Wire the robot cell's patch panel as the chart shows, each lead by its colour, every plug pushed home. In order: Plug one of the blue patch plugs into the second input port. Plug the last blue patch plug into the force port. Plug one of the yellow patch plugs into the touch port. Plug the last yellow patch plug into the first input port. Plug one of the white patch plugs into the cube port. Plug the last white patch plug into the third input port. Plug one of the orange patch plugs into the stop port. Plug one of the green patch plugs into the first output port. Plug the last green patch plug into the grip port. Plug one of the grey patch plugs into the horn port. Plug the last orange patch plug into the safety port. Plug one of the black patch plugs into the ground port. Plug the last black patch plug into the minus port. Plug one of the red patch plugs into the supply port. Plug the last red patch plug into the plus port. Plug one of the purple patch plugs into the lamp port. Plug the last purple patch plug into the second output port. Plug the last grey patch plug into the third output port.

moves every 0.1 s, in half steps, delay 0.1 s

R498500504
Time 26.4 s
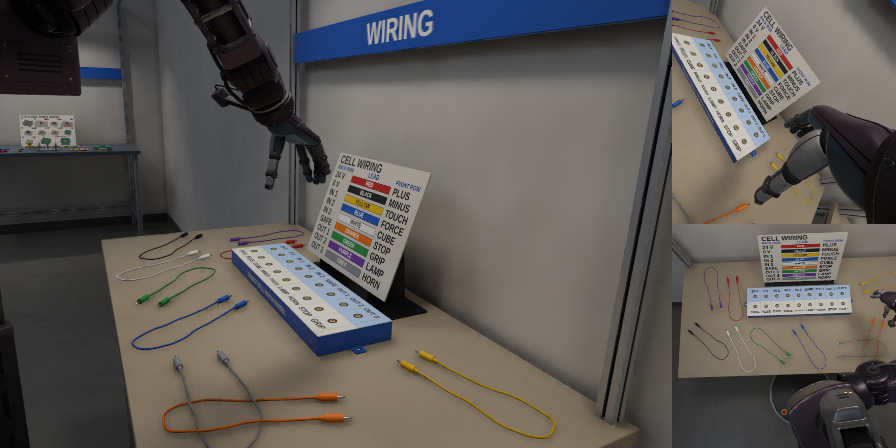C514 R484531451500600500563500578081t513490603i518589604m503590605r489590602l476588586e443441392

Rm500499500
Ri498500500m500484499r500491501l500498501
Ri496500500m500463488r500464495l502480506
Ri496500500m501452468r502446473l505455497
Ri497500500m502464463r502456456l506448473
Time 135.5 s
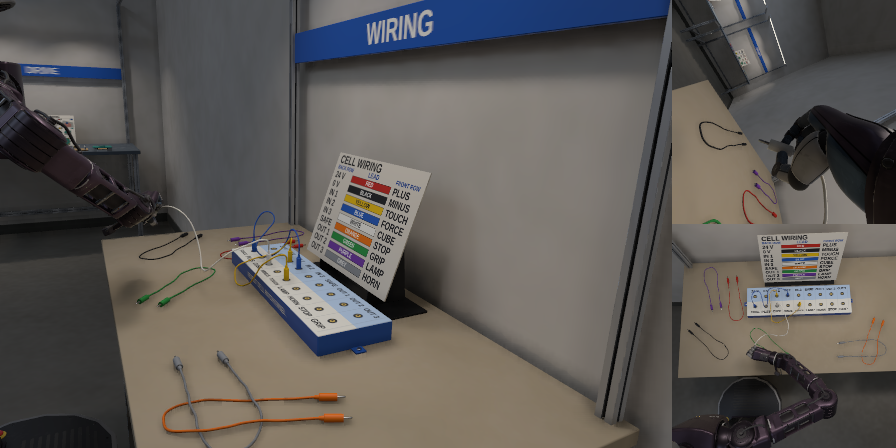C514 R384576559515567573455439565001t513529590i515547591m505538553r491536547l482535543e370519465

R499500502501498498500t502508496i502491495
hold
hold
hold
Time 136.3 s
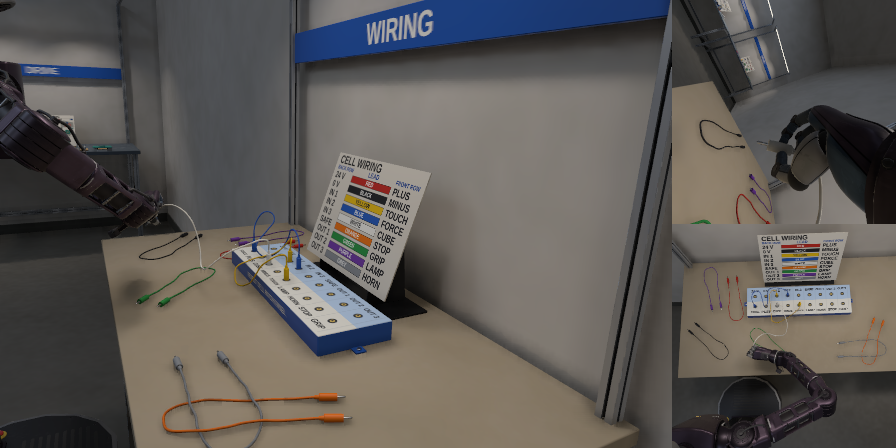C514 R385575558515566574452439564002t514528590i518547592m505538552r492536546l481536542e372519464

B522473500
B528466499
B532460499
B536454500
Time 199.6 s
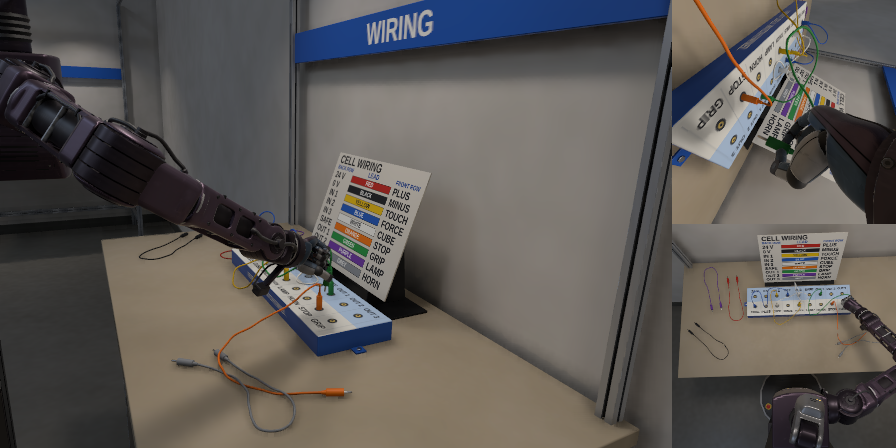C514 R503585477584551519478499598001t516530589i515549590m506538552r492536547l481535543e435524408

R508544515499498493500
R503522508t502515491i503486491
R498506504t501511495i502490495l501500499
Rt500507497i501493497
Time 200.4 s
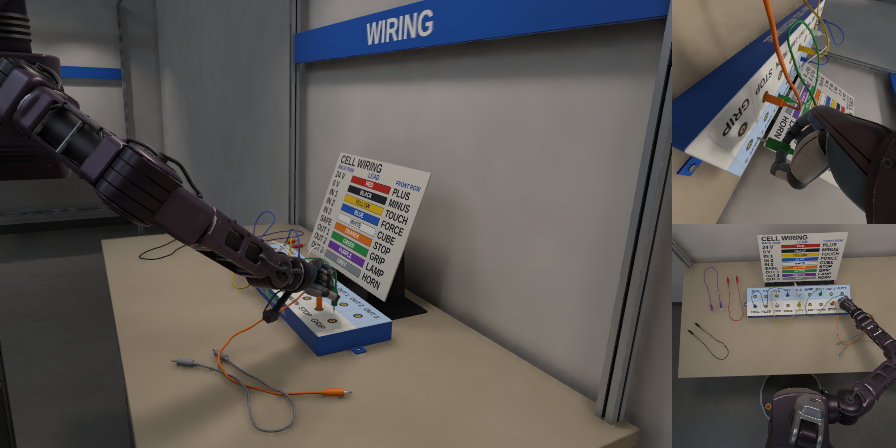C514 R505593479586548520477500597002t515529590i515549591m506538552r492536546l482535542e437528412

hold
R495512502
R492524503
R492522503
R496508503501500498500
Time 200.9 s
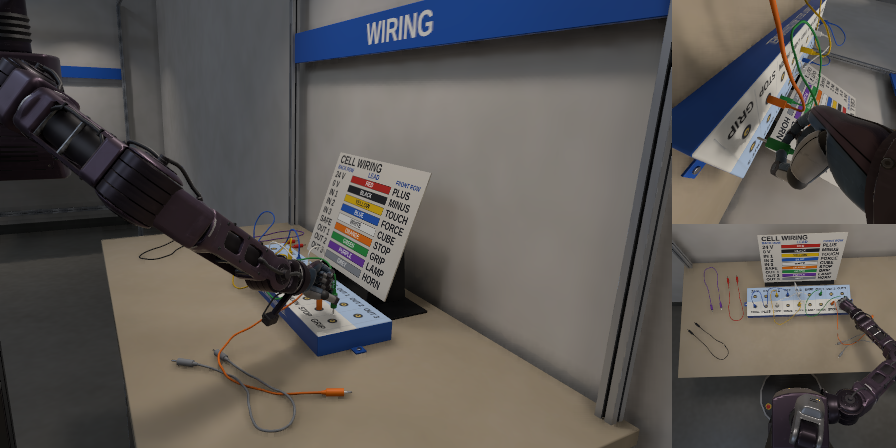C514 R505596479586548520477500597002t515529590i515549591m506538552r492536547l481535543e436530414

hold
R497500501
hold
hold
hold
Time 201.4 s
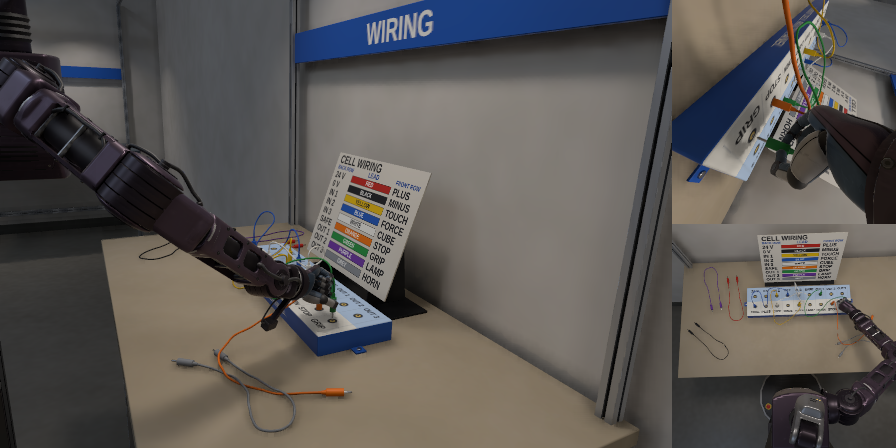C514 R505596479586547520477500597002t515529590i515549591m506538552r492536547l481535543e436530414

R497502501
R497506501
R497508501
R498508504
R498506504
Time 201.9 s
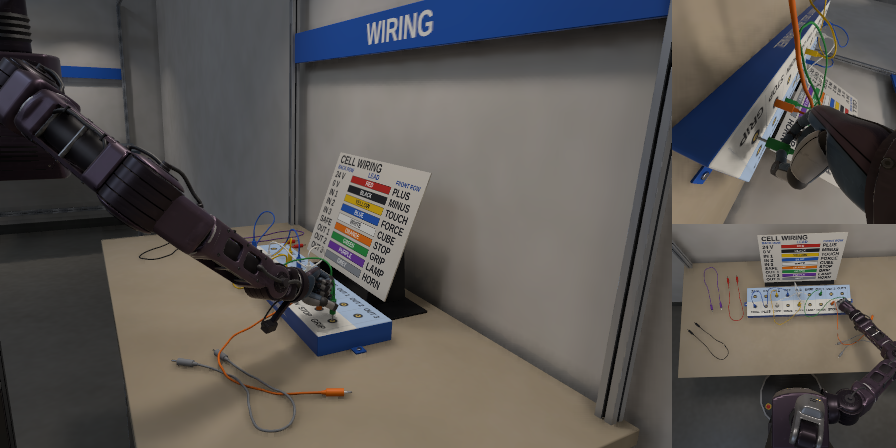C514 R505598479586547520477500597002t515529590i515549591m506538552r492536547l481535543e436531414

R497506501
R497504501
R497504501
hold
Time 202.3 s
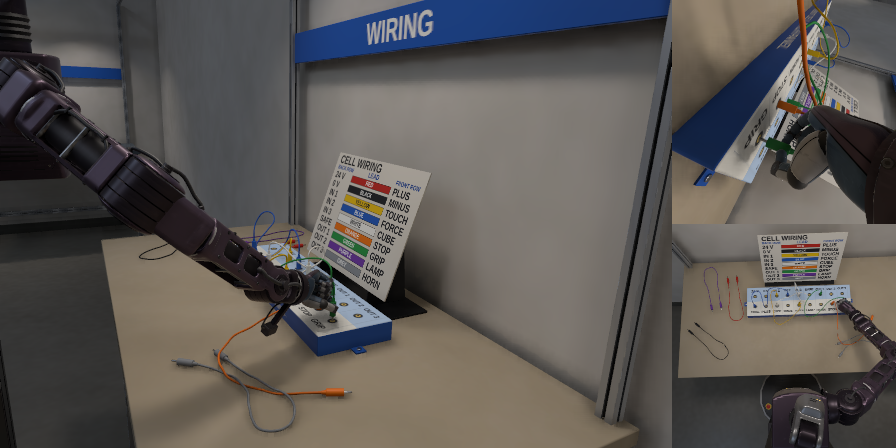C514 R505599479586547520477500597002t515529590i515549591m506538552r492536547l481535543e436532415

hold
hold
Rt503509496i502491495
Rt503511495i503489494
Rt503513493i503487492
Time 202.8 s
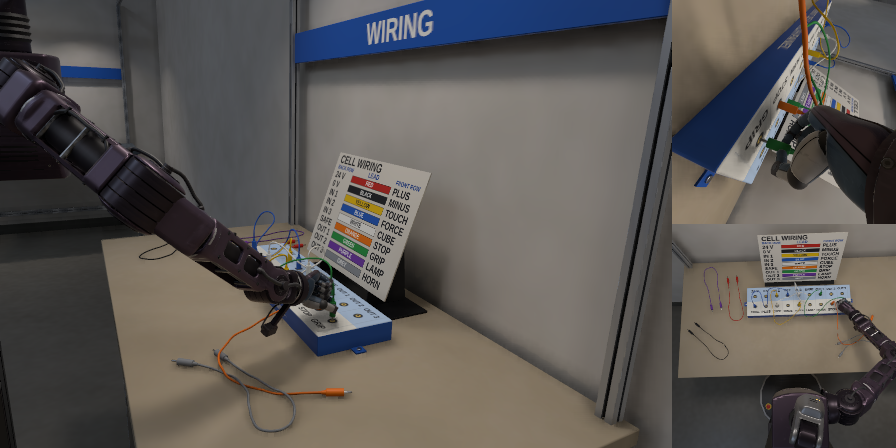C514 R504599479586547520477500597002t515529590i516549591m506538552r492536547l481535543e436532415

Rt501516491i500485491
Rt501517490i497484489
Rt502516491i501484490
Rt502511495i501488494l500500499
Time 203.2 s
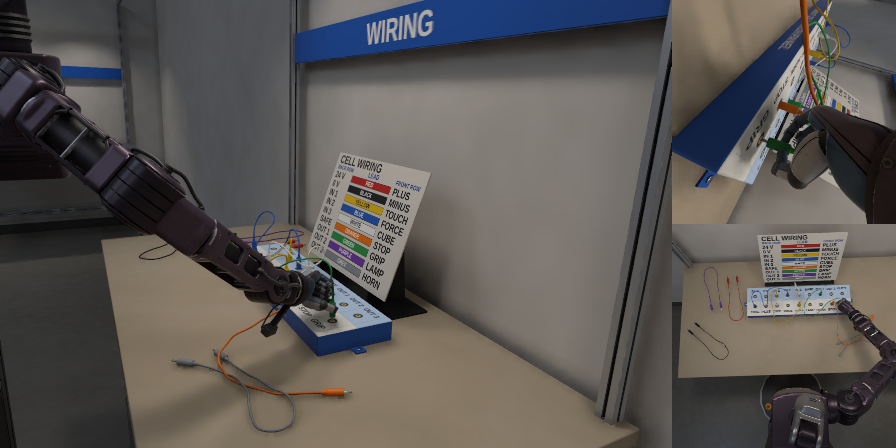C514 R505599479586547520477500597001t514530590i516549591m506538552r492536547l481535543e436532415

Rt502508497i501492496
R498496504
Rt501508496
Rl501500501
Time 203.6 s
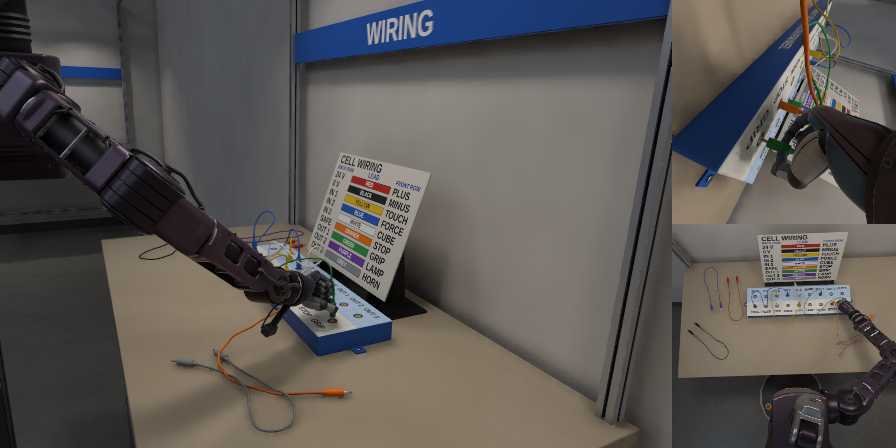C514 R505599479586547520477500597002t514529590i516549592m506538552r492536546l481535542e436532415

R497496501
hold
hold
R496502498
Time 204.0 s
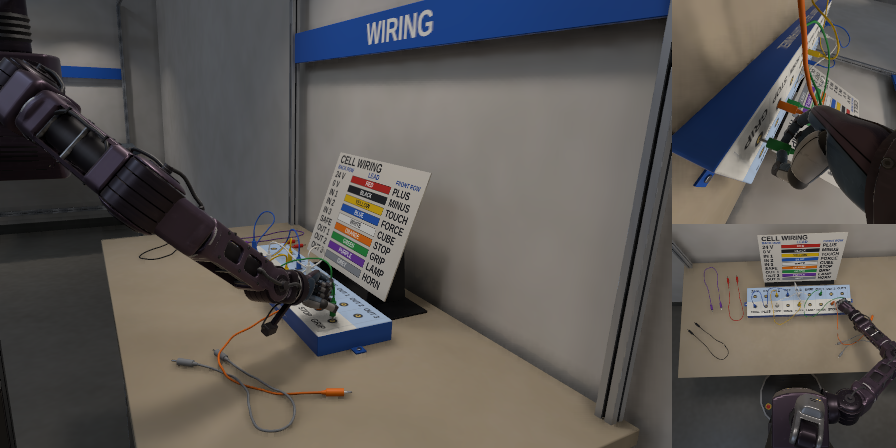C514 R505599479586547520477500597002t514530590i516549592m506538552r492536547l482535543e436532415

R497506496
R497510496
R496514498
R498516499t502510495i501489494
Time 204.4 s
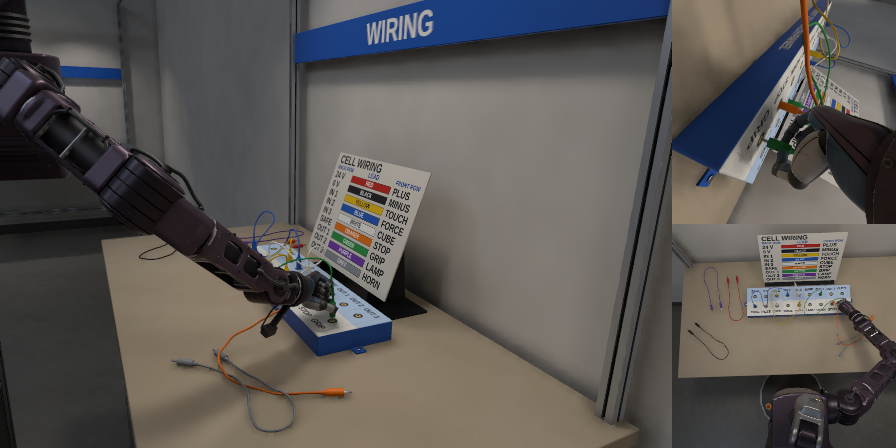C514 R504600479586547520477500597002t514530590i516550592m506538552r492536547l482535543e436532416

R498518499t502512494i501488493
R498520499t503514493i502486492
R498522499t503515492i502485491
Rt504517491i501483489
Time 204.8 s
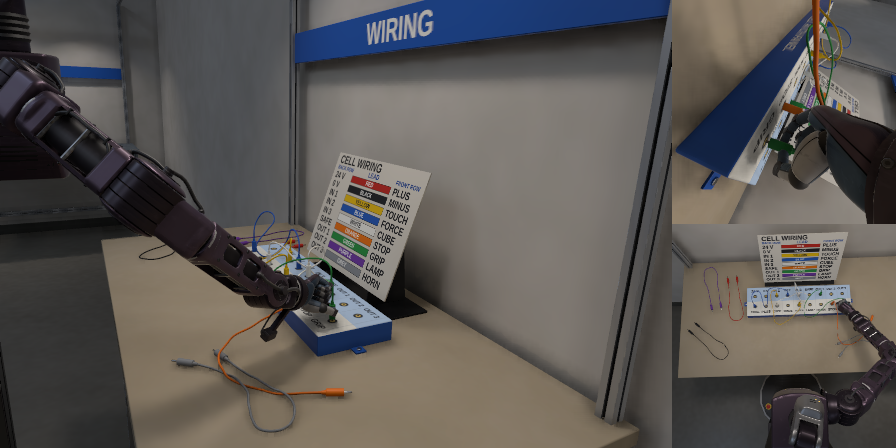C514 R504601479586546521477500597001t512530589i517550592m506538552r492536547l482535543e436533417

Rt505517490i503482488
Ri504483489
R498514499
hold
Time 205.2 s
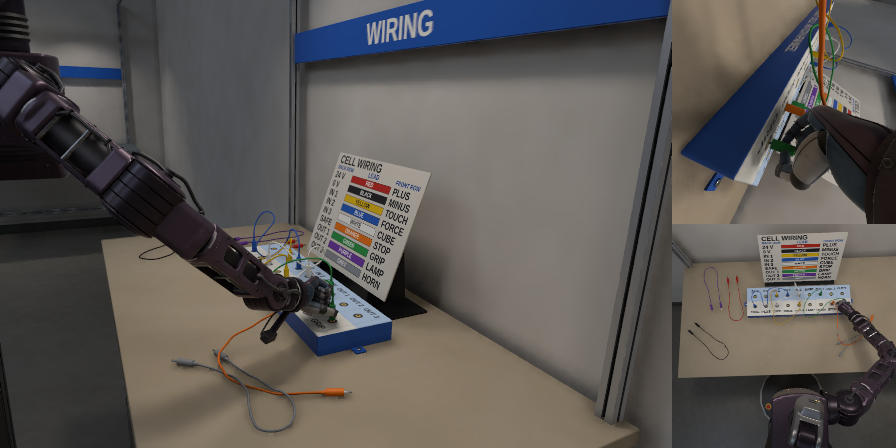C514 R504602479586546521477499597000t511531589i515550591m506538552r492536547l482535543e437534417

hold
R497500501
R499490502t506516491
R498488504t505511495i502488493m500499503r500499501l500499501
Rt503501500i500498498m500498506r500499503l500499503
Rt501493501i498506500m500499505r500498507l501497505
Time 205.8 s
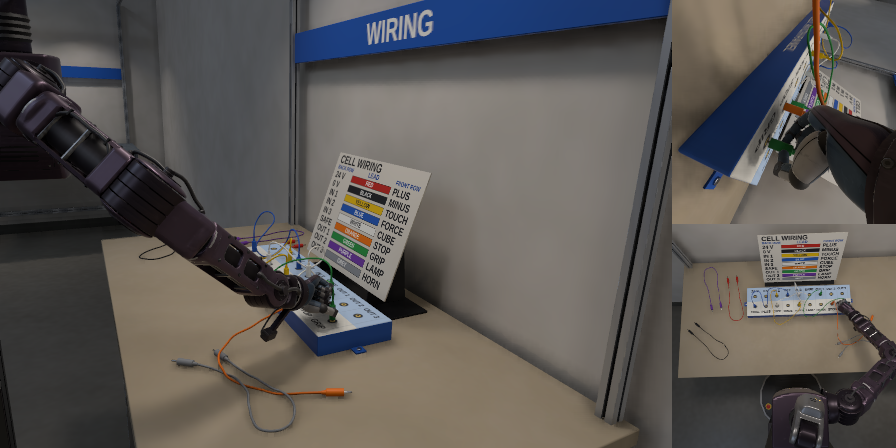C514 R505601479586547520477500597001t514530589i519550592m506537554r492535547l482535543e436533416

Rt500492501i495507499m500499506r500499505l501498506
Rt500492501i497507500m499500505l500499504
Rt500496500i499503500r500500502
Rt500499500m500501502l500500501
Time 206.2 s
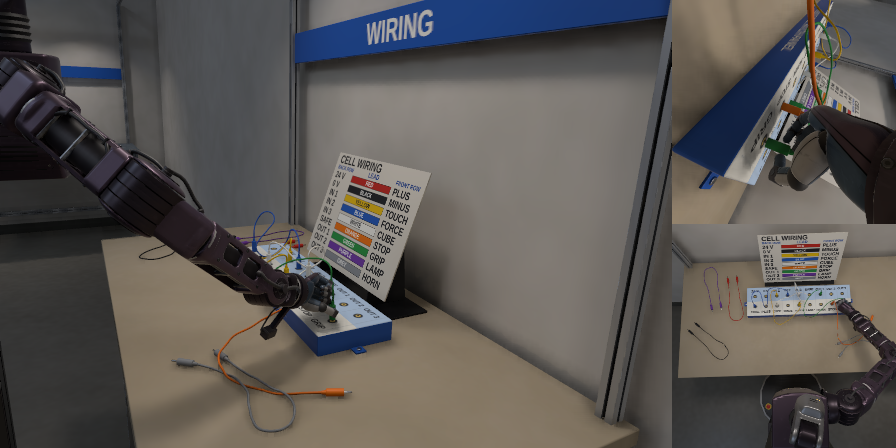C514 R504600479586547520477500597012t514522591i514557591m505536561r492534553l482533549e436533416

Rt500501500r500500502
R498498499i500499500
R498496499
Rr500500501
R497496501
